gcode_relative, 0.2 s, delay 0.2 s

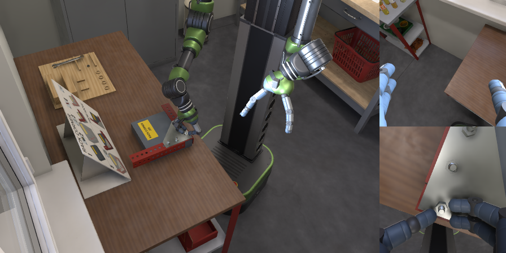R 456 -6 62, 0 -1 -100, 13 -99 1, 15, tips 0 -16 129, 12 16 131, -12 15 130. L 512 338 434, 62 16 -77, 12 -99 -11, 126, tips 0 75 145, 12 -74 147, -12 -74 147. Base. Camera 1267 600 1229, -54 -39 -74, -63 78 4

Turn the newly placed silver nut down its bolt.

T1 G91 G1 X1.8 Y-1.1 Z0.4 A-0.2 B0.1 C23.6 S14.7
